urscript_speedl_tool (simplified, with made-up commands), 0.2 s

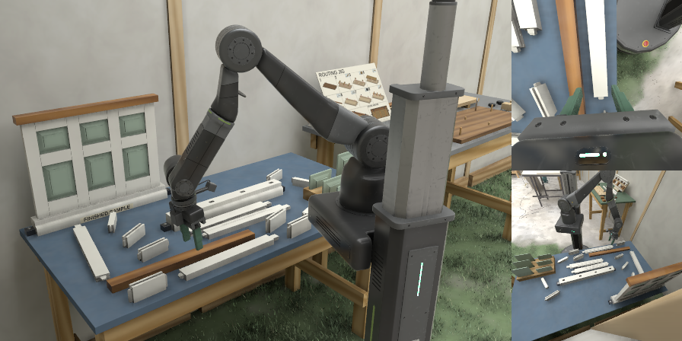R -182 718 1271, 11 99 9, 64 0 -77, 55. Base. Camera 821, 0 37 93, 100 0 0

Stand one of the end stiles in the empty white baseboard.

speedl(in_tool([-0.058, 0.018, 0.065, 0.00, 0.03, 0.03]), a=5)
rq_move(128)
set_base([0.000, 0.000, 0.00])
